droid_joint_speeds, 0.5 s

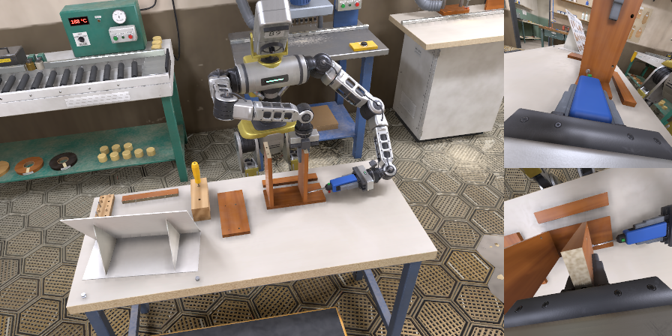R joints 100 9 -103 95 -81 79 -89, 388 31 199, 0 -1 -100, 11 99 -1, 16. L joints 40 44 -72 54 -19 80 -125, 423 186 55, -4 -99 -9, -100 4 0, 42. Torso joints 464. Base. Camera 1636 -408 1194, -78 14 -62, 23 97 -7

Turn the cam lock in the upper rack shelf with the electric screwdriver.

[0.00, 0.00, 0.00, 0.00, 0.00, 0.00, 0.00, 1.00, -0.01, 0.01, 0.00, 0.04, 0.00, -0.03, 0.01, 0.71, 0.000, 0.000, 0.000, 0.000]
